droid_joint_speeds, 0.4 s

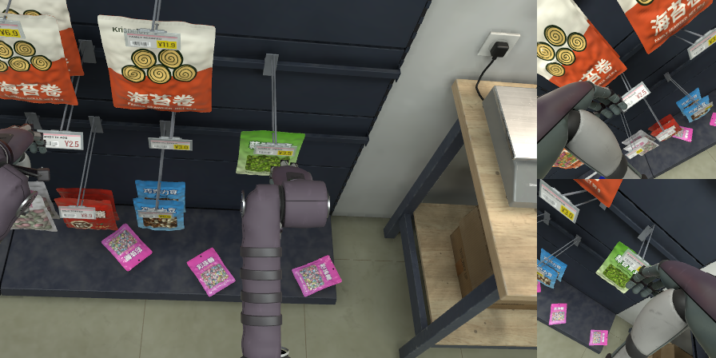R joints 8 -8 20 73 -21 80 3, 458 -348 955, 0 0 -100, 100 0 0, 114, tips 15 -24 137, 21 109 141, 4 109 141, -13 110 136, -28 111 118. L joints -39 7 12 63 -41 95 34, 465 122 1018, 0 0 -100, -100 0 0, 114, tips 15 24 137, 21 -109 141, 4 -109 140, -13 -110 136, -28 -111 118. Torso joints 177. Camera -78 -208 1960, 51 -11 -85, -1 -99 12

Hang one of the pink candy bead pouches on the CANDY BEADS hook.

[-0.01, -0.02, -0.03, 0.06, 0.01, -0.04, 0.00, 0.00, 0.000, 0.000, 0.000, 0.000, 0.000, 0.000, 0.000, 0.000, 0.000, 0.000, 0.000, 0.000, 0.000, 0.000, 0.000, 0.00, -0.03, -0.02, 0.08, 0.02, -0.04, 0.02, 0.00, 0.000, 0.000, 0.000, 0.000, 0.000, 0.000, 0.000, 0.000, 0.000, 0.000, 0.000, 0.000, 0.000, 0.000, 0.000, -0.089]
